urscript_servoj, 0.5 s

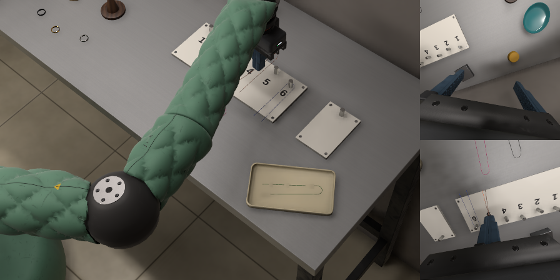R joints 104 32 -99 86 -79 89 -157, 876 -120 902, 0 0 -100, -50 87 0, 0. L joints 109 38 -95 89 104 -97 51, 846 187 1006, 0 0 -100, 0 100 0, 110. Torso joints 462. Camera 616 -1020 2054, 8 54 -84, 97 -25 -6
servoj([1.8154, 0.5589, -1.7348, 1.5061, -1.3717, 1.5468, -2.7345]) # right
rq_move(255) # right
servoj([1.9003, 0.6676, -1.6560, 1.5553, 1.8193, -1.6896, 0.8924]) # left
rq_move(0) # left
set_torso([0.462])

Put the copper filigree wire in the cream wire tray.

servoj([1.8411, 0.6829, -1.7559, 1.5474, -1.3711, 1.5600, -2.5586]) # right
rq_move(248) # right
